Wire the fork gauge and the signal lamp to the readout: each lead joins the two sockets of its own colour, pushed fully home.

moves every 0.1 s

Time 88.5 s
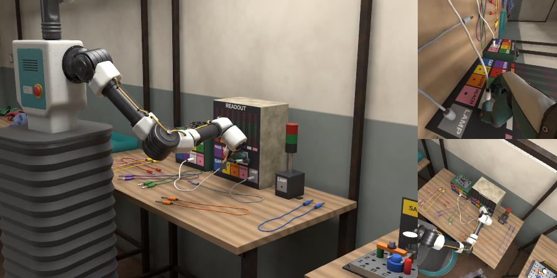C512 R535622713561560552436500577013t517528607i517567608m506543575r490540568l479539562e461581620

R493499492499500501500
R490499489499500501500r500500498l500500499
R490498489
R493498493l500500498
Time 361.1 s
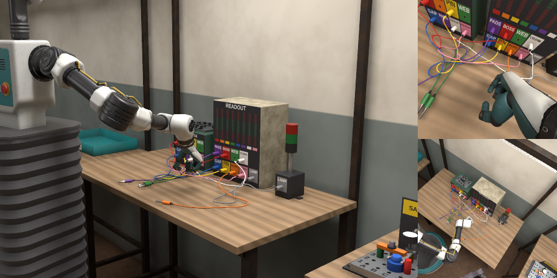C512 R474628691458591506571528564012t517528606i517566608m507544574r490540566l479539560e431555608

R487501497505470505500
R485501498505469504500
R484501497506467504500
R483501497507465504500
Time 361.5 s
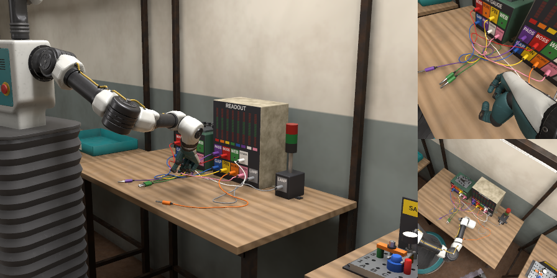C512 R469629689453588494539526588012t517528606i517566608m507544574r490540566l479539560e432560613

R482501496508465503500
R481501496509465502500
R482501496511465501500
R483501496511468502500
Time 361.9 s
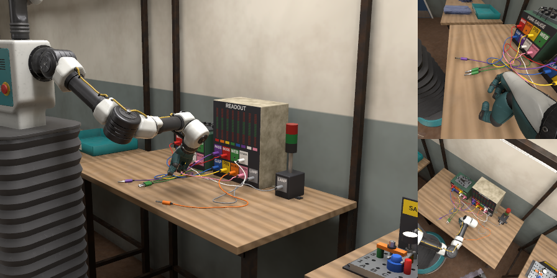C512 R461630687457588481483513598012t517528606i517566608m507544574r490540566l479539560e431568620

R485501496509473503500
R488501497507479503500
R492500499505485502500
R495499499503491501500
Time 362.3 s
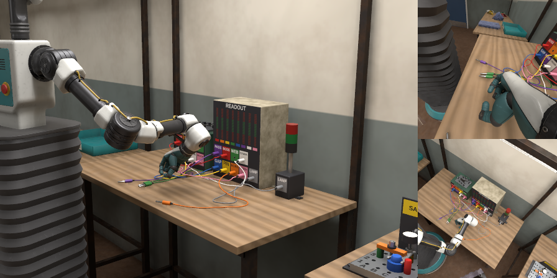C512 R456631685460589478453501588012t517528606i517566608m507544574r490540566l479539560e430574626

hold
hold
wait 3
R499499501
hold
